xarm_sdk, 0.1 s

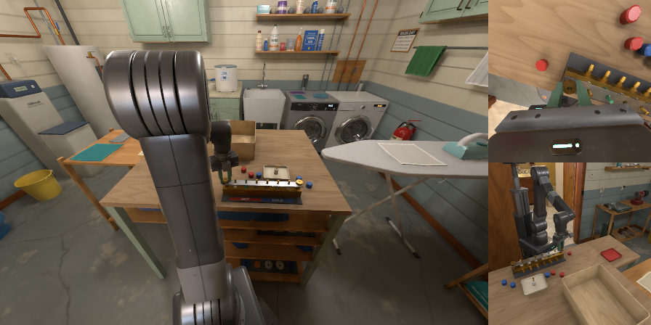R 437 -139 945, 0 0 -100, 4 -100 0, 25. Base. Camera -87 -31 1415, 76 -28 -58, -35 -94 0
arm.set_servo_cartesian([436.9, -139.0, 945.2, 179.9, 0.3, 2.1])
arm.set_gripper_position(195)
base.move(0.0, 0.0, 0.0)

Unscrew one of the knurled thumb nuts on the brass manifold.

arm.set_servo_cartesian([436.6, -139.0, 944.7, 180.0, 0.3, 14.6])
arm.set_gripper_position(0)
base.move(-0.1, -0.1, 0.0)
